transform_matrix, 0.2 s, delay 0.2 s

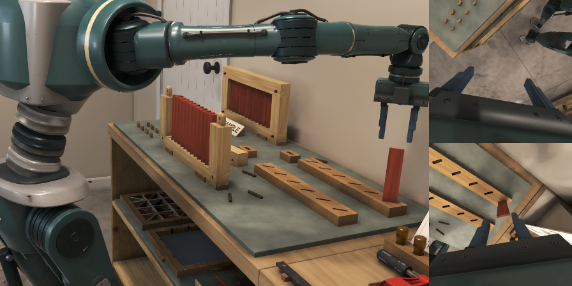R 514 -581 194, 0 0 -100, 37 -93 -1, 48. L 331 362 272, 0 0 -100, -96 -27 0, 110. Base. Camera -611 -1037 484, 72 64 -27, 67 -74 4
right matrix: 0.929 0.369 -0.004 0.514 0.369 -0.929 0.005 -0.581 -0.002 -0.006 -1.000 0.194; gripper: 0.048
left matrix: 0.270 -0.963 0.001 0.331 -0.963 -0.270 -0.002 0.362 0.002 -0.001 -1.000 0.272; gripper: 0.110
base: 0.000 0.000 0.000

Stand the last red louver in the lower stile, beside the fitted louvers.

right matrix: 0.929 0.371 -0.001 0.515 0.371 -0.929 -0.001 -0.588 -0.001 0.001 -1.000 0.188
left matrix: 0.270 -0.963 0.001 0.330 -0.963 -0.270 -0.002 0.363 0.003 0.000 -1.000 0.272
